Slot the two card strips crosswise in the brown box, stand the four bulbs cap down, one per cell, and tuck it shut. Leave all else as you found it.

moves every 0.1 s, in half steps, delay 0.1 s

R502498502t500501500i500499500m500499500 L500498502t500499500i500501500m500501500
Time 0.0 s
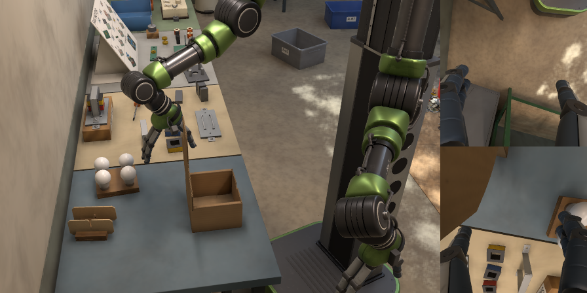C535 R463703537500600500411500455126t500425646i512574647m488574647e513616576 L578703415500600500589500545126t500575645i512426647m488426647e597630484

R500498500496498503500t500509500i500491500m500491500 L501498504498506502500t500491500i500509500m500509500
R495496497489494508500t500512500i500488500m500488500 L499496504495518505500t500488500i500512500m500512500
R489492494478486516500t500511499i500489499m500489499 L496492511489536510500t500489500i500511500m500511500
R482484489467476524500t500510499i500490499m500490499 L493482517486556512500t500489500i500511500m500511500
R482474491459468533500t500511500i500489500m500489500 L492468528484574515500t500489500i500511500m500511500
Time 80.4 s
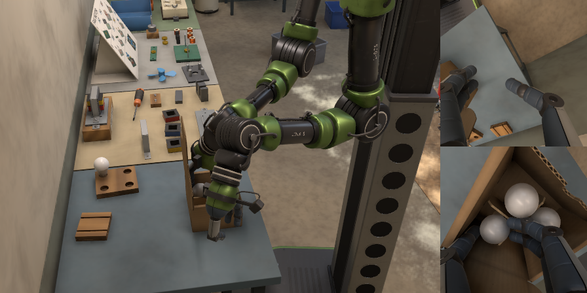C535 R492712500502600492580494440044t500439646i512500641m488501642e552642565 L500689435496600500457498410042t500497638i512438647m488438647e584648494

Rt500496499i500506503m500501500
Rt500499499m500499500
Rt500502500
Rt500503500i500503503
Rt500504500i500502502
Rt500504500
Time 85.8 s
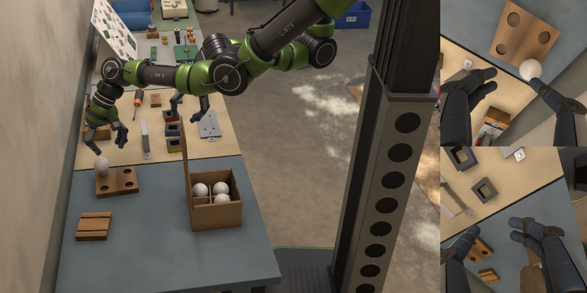C535 R480689559496600500596504474045t500439646i512501642m488501642e574650596 L418700539501600508418506443048t500533645i512467647m488468647e510625510

Li500507500m500506500
Lt500511500i500507499m500506499
Lt500511500i500507499m500507499
Lt500511499i500507499m500506499
Lt500510499i500506499m500505499
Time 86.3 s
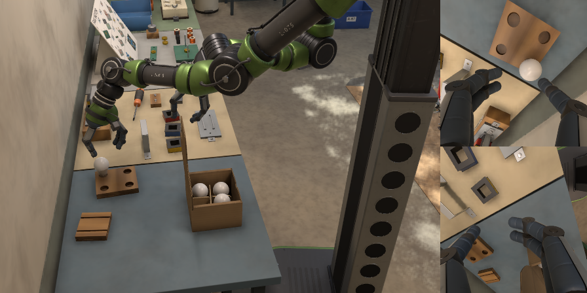C535 R480689559496600500596504474045t500439646i512501642m488501642e574650595 L418700539501600508418506443057t500552646i512478646m488477646e510625510

Lt500508499i500506499m500505499
Lt500506500i500506499m500505500
Lt500504500i500505499m500504500
Lt500504500i500505499m500505500
Lt500504500i500505499m500505499
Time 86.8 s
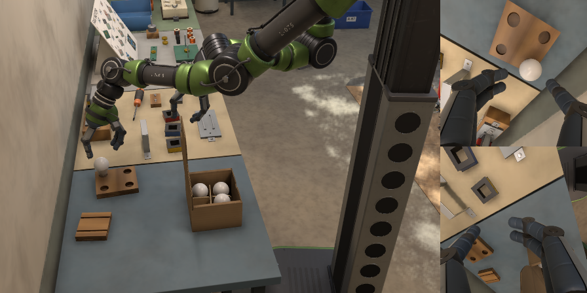C535 R480689559496600500596504474045t500439646i512501642m488501642e574650596 L418700539501600508418506443059t500560646i512485645m488483646e510625510

Lt500504500i500505499m500505499
Lt500504500i500505499m500505499
Li500505499m500505499
L502500498i500505499m500505499
L504508497i500505499m500505499
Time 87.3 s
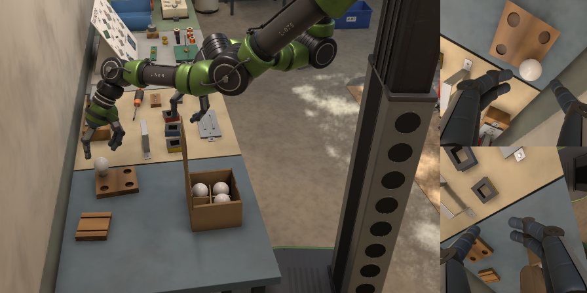C535 R480689559496600500596504474045t500439646i512501642m488501642e574650596 L418700538501600508418506443057t500565645i512492644m488490644e510625510

L504516497500502500500i500505499m500505499
L504526497i500505499m500505499
L502534498i500504499m500505499
L502536500i500503499m500505498
L502536500m500503499
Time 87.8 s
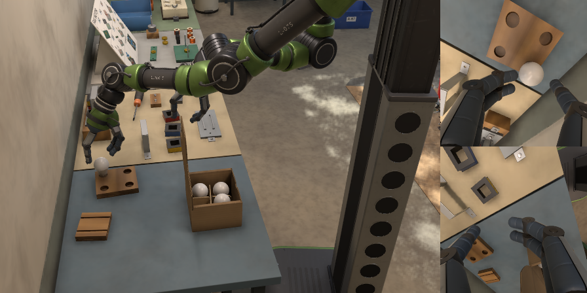C535 R480689559496600500596504474045t500439646i512501642m488501642e574650596 L418706538502600507418506444050t500565645i512498642m488497642e508624511

L502530500
L504526499
L502518500
L502514500
hold
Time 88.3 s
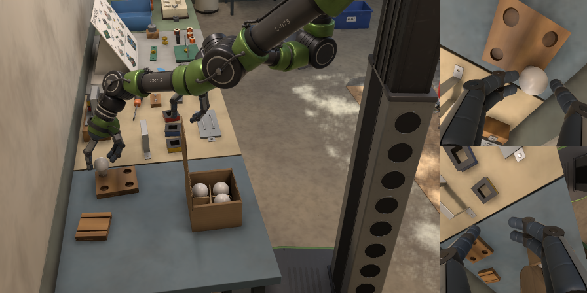C535 R480689559496600500596504474045t500439646i512501642m488501642e574650596 L418711538502600507418506444049t500565645i512499642m488499642e505621512

hold
hold
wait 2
Lt500495500i500506496m500506496
hold
Lt500495500m500505497
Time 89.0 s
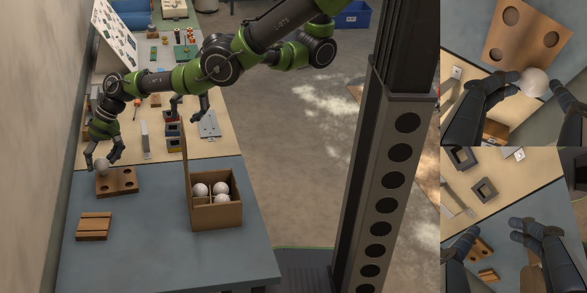C535 R480689559496600500596504474045t500439646i512501642m488501642e574650596 L418712538502600508418506444041t500561646i512503639m488503639e505620512

Lt500495500i500503497m500504497
Lt500494500i500504497
Lt500493501i500505497m500504497
Lt500491501i500506496m500505497
Lt500489501m500506496
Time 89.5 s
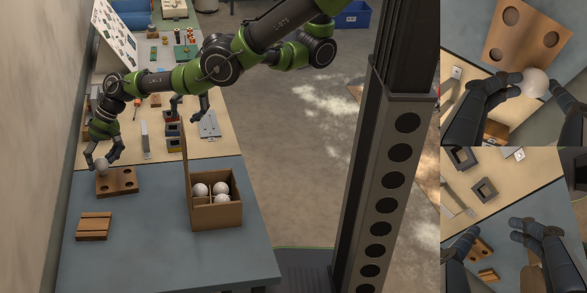C535 R480689559496600500596504474045t500439646i512501642m488501642e574650596 L418712538502600508418506444038t500560645i512505638m488505638e505620512

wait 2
L504488497
L504478497
L505458495498500500500
L509440490498498500500
L516422475496494501500
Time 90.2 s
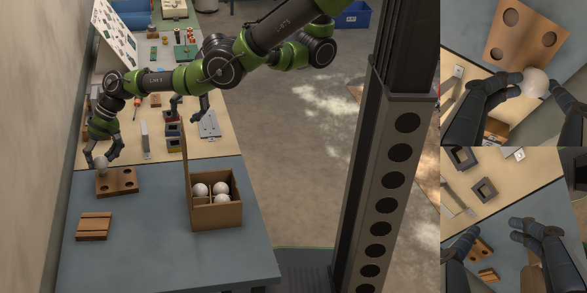C535 R480689559496600500596504474045t500439646i512501642m488501642e574650596 L418708538502600507418505443037t500559645i512505638m488505638e508624511

L525412455494490499500
L539410431493488497500
L550416411493484493500
L562426393495484493500
L566438384495482493500
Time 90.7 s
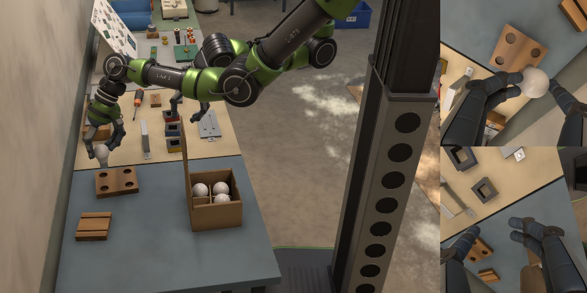C535 R480689559496600499596504474045t500439646i512501642m488501642e574650596 L424692527502600504422504437037t500559645i512505638m488505638e518634503

L573448377495484493500
L575456374495484493500
L579462374494484491500
L581468375493484493500
L585470377493484493500
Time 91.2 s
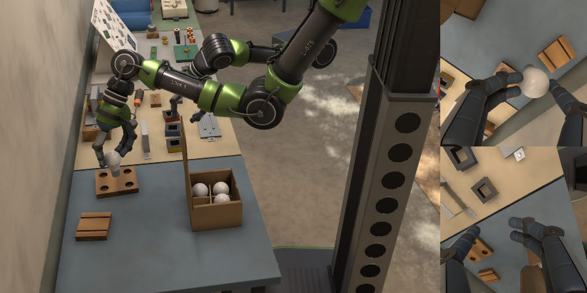C535 R480689559496600500596504474045t500439646i512501642m488501642e574650595 L438682503506600501430505429037t500559645i512505638m488505638e531642493

L588472378493484493500
L592474382491484493500
L597474385491484493500
L604474392489484496500
L609474397489482496500
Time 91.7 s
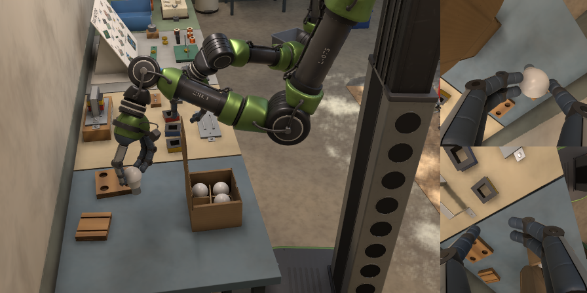C535 R480689559496600500596504474045t500439646i512501642m488501642e574650595 L455677480510599497438504422037t500559645i512505638m488505638e544647487

L615474408489482496500
L622474417491482495500
L629474436491484497500
L633474460494484499500
L630480501498488502500
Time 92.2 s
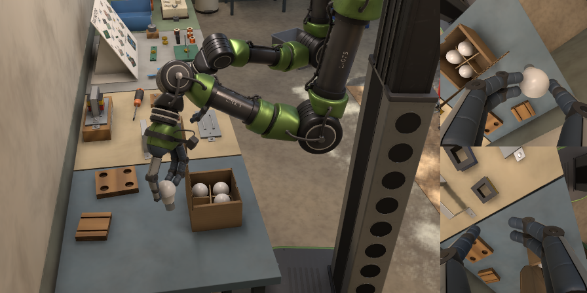C535 R480689559496600500596504474045t500439646i512501642m488501642e573650595 L478673463513599493448501415037t500559645i512505638m488505638e563650484

L620488541503490508500
L596502582510496511500
L568516608514502514500
L536536622518506513500
L510554626518510513500
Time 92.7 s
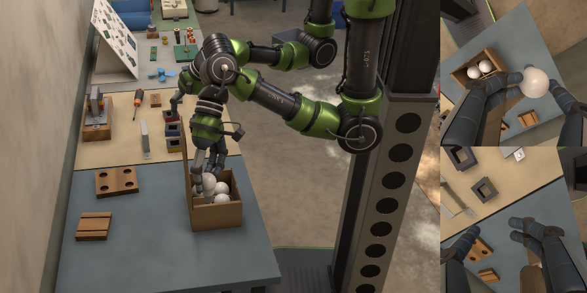C535 R480689559496600500596504474045t500439646i512501642m488501642e573650595 L498672474507600497451501413037t500559645i512505638m488505638e583648483

R500500500 L487572618516512512500
L474584603514512510500
L470586578511510508500
L474584553
L485568531
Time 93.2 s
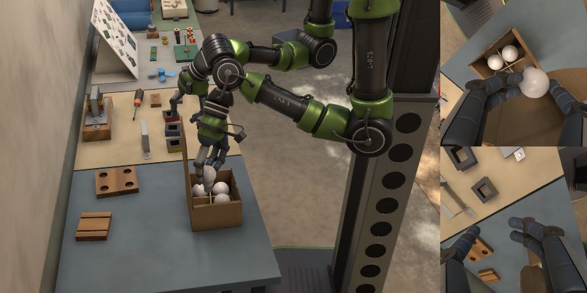C535 R479689559496600500596504474045t500439646i512501642m488501642e573650595 L495686494500600506445505417037t500559645i512505638m488505638e584648479

L494550515
L499528506
L500514502500500502500
hold
hold
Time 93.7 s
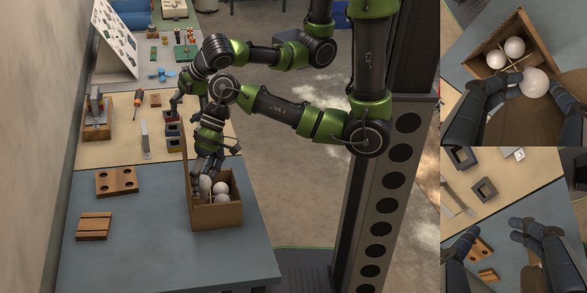C535 R480689559496600500596504474045t500439646i512501642m488501642e573650595 L493695497499600507444505417037t500559645i512505638m488505638e584648479

hold
hold
L502506502
L500514502502500500500
L500526502
L498534502504502499500
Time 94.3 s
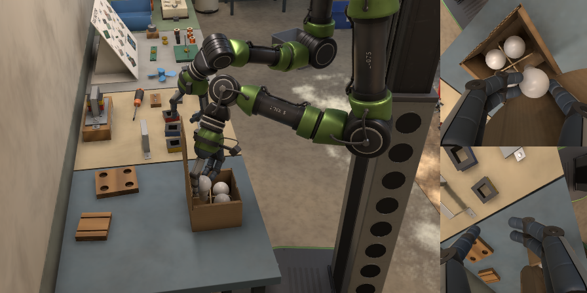C535 R480689559496600500596504474045t500439646i512501642m488501642e573650595 L493696497499600508444506417037t500559645i512505638m488505638e584648479

L500540502
L500542502
L502544500
L502544500
L502542500
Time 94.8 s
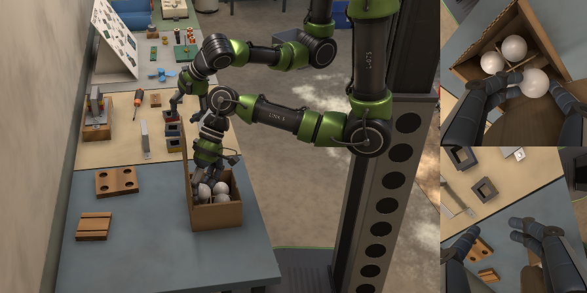C535 R480689559496600500596504474045t500439646i512501642m488501642e573650595 L492704497499600509443507418037t500559645i512505638m488505638e584648479

L502538502
L502530502500500500500
L502522502
L502516500
L502512500
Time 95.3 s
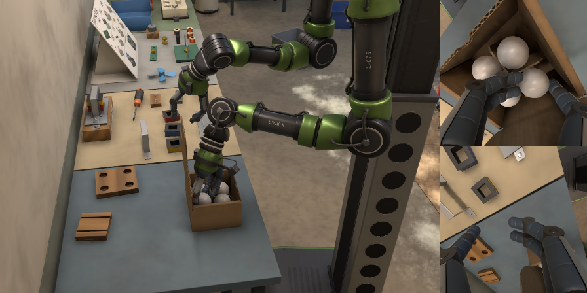C535 R480689559496600500596504474045t500439646i512501642m488501642e573650595 L492711497500600509443507418037t500559645i512505638m488505638e584648479

hold
hold
hold
hold
Lt500504500i500496503m500496503
Lt500505500i500495503m500495503
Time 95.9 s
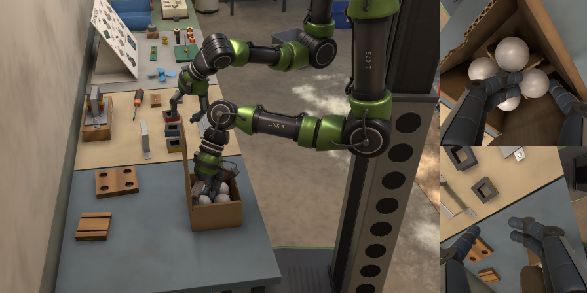C535 R480689559496600500596504474045t500439646i512501642m488501642e573650595 L492712497500600509443507418037t500559645i512504638m488505638e584648479

Li500494503m500494503
Li500497502m500497502
Lt500500499i500500501m500500501
Lt500499500i500502500m500502500
Li500503499
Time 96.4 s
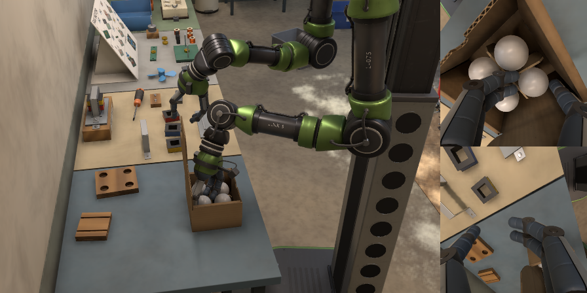C535 R480689559496600500596504474045t500439646i512501642m488501642e573650595 L492712497500600509443507418046t500563645i512500641m488500641e584648479

Lt500498501i500504499
Lt500499500i500502499
Li500499500
hold
hold
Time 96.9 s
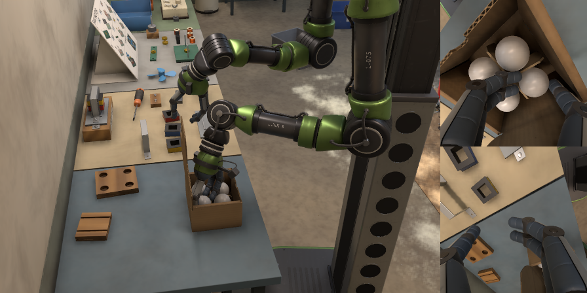C535 R480689559496600500596504474045t500439646i512501642m488501642e573650595 L492712497500600509443507418043t500562645i512502640m488501641e584648479

hold
hold
L502494500
L502488500
L502472500
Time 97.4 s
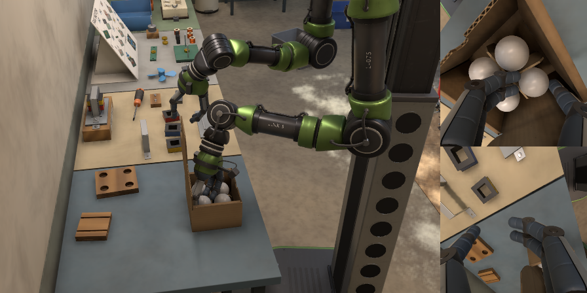C535 R480689559496600500596504474045t500439646i512501642m488501642e573650595 L492712497500600509443507418043t500562645i512501640m488501641e584648479

L504456499
L506438499500498500500
L511426492
L524426474
L539434453m500499500
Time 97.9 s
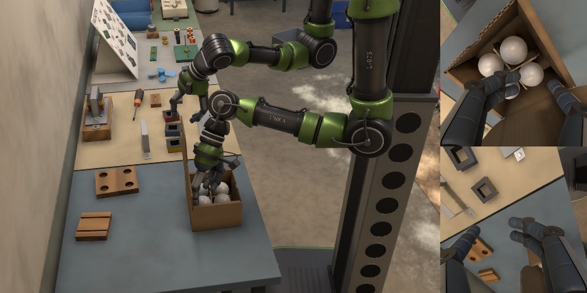C535 R480689559496600500596504474045t500439646i512501642m488501642e573650595 L493702497499600509444507417043t500562645i512501640m488501641e586648479

L546450444
L542466447
L530480463
hold
hold
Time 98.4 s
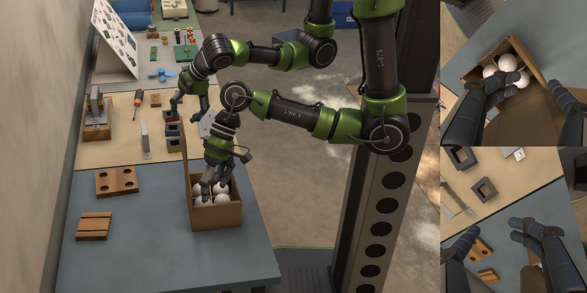C535 R480689559496600500596504474045t500439646i512501642m488501642e573650595 L500694488499600509444507417044t500562645i512501640m488501641e594646479

hold
hold
L502498500500502500500
hold
hold
